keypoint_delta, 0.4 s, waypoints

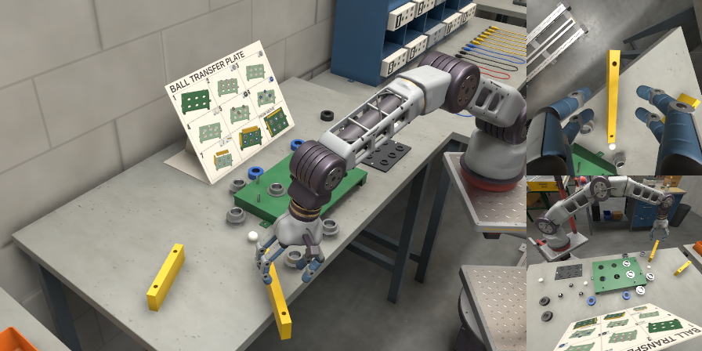R 51 775 752, -20 98 -5, -94 -20 -26, 64, tips 19 -40 147, 18 40 147, -18 40 146, -18 -40 146. Base. Camera 892, 1 58 81, 100 -1 0

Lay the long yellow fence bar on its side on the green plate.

R547515469447502486448461498t500500500i500500500m500500500r500500500 B500500500
